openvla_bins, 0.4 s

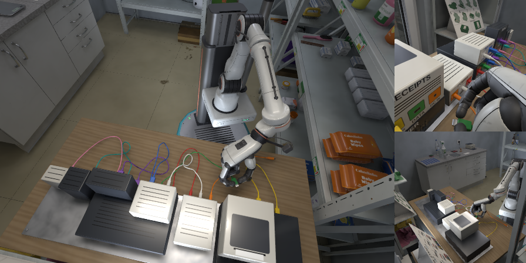R 148 201 746, 3 89 46, -99 10 -12, 1, tips 22 51 154, 29 82 158, 9 65 89, -15 61 79, -31 60 72. Base. Camera 810, 5 -57 -82

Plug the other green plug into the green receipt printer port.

128 138 149 138 93 84 0 128 130 127 128 125 126 128 128 128 128 128 128 128 128 128 128 128 128
